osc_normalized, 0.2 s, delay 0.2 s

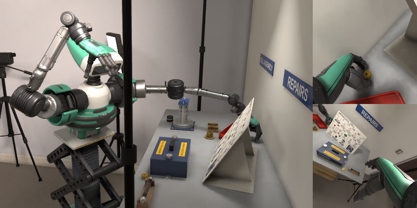R 435 -244 423, 0 -1 -100, 91 42 0, 96, tips 15 -12 123, 21 106 124, 4 106 125, -13 107 122, -28 104 102. L 714 525 21, -1 0 -100, -96 -26 1, 38, tips 15 -21 124, 24 -73 125, 6 -74 125, -10 -40 66, -22 -39 59. Base. Camera 1279 -938 629, -62 74 -28, 77 64 1

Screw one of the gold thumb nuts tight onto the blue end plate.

[0.000, 0.000, 0.000, 0.000, 0.000, 0.000, -1.00, 0.000, 0.000, 0.000, 0.000, 0.000, 0.000, 0.000, 0.000, 0.000, 0.000, 0.000, 0.000, 0.000, 0.000, 0.000, 0.000, 0.003, 0.001, 0.000, 0.000, 0.000, 0.51, 0.001, -0.014, 0.000, 0.000, 0.020, 0.000, 0.000, 0.020, 0.000, 0.000, 0.000, 0.000, 0.000, 0.000, 0.000, 0.000, 0.000, 0.000]
